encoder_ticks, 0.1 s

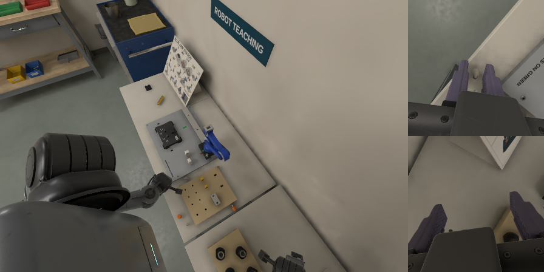R joints 13 40 -56 120 17 -103 90, 395 -229 974, 33 -38 -86, -77 -64 0, 94. L joints -48 7 -6 112 33 -70 99, 83 327 785, -14 22 -97, 86 51 -1, 24. Torso joints 577. Base. Head 61 61. Camera 191 57 1692, 23 42 -88, 88 -48 0
2199,2500,1412,3414,2242,879,3069,94,1502,2128,1984,3318,2426,1251,3171,24,577,0,0,2048,2745,2745

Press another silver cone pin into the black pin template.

2199,2500,1412,3414,2242,880,3068,94,1501,2110,2004,3306,2400,1270,3169,24,577,0,0,2048,2744,2745
